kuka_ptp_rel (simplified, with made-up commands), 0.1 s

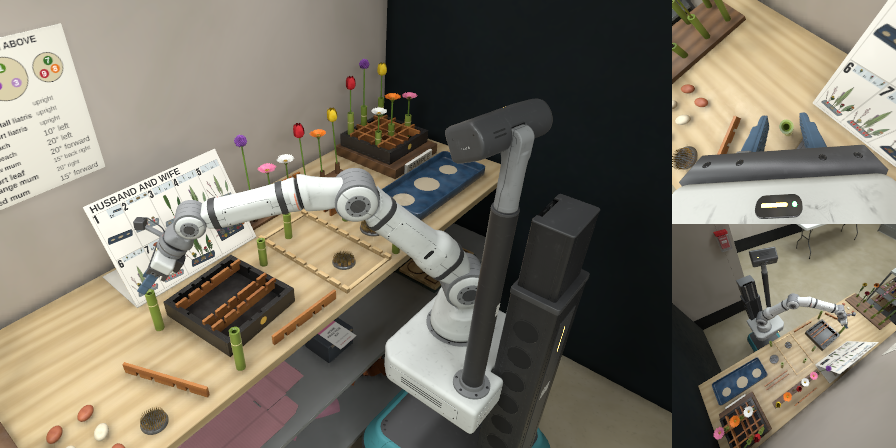R joints -48 39 62 -3 40 5, 593 584 163, 44 44 -78, 71 -71 0, 44. Torso joints 296. Base. Camera -425 988 1034, 56 -59 -58, -74 -67 -2

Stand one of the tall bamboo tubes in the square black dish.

PTP_REL {A1 0.09, A2 0.31, A3 0.91, A4 0.02, A5 -1.20, A6 -0.05}
